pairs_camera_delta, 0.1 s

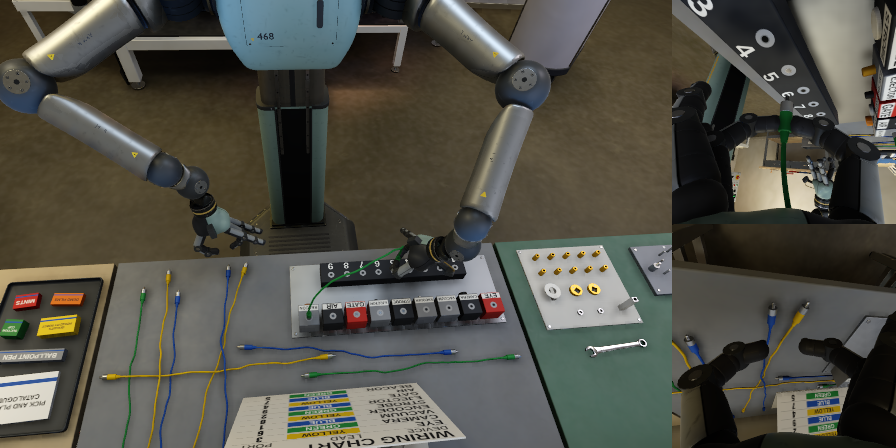R -297 72 1102, 15 72 68, 94 -32 13, 28, tips 0 -24 129, 23 101 131, 0 22 131, -23 101 131. L 161 95 1095, -50 22 84, -49 73 -48, 7, tips 0 14 129, 23 -78 145, 0 -10 131, -23 -86 142. Base. Camera 1049, 5 -56 -83

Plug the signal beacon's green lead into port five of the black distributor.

R: position x=+1 y=+22 z=+7 rotation rx=+6.3 ry=+0.8 rz=+7.0 grip=-1 thumb thumb_x=+0 thumb_y=+0 thumb_z=+0 index index_x=+0 index_y=+3 index_z=-3 middle middle_x=+0 middle_y=+0 middle_z=+0 ring ring_x=+0 ring_y=+3 ring_z=-2 | L: position x=+0 y=+0 z=+0 rotation rx=+0.0 ry=-0.1 rz=+0.0 grip=-7 thumb thumb_x=+0 thumb_y=-16 thumb_z=-10 index index_x=+0 index_y=+0 index_z=+0 middle middle_x=+0 middle_y=+27 middle_z=-22 ring ring_x=+0 ring_y=-2 ring_z=-1 | base forward=+0 left=+0 turn_left=+0.0
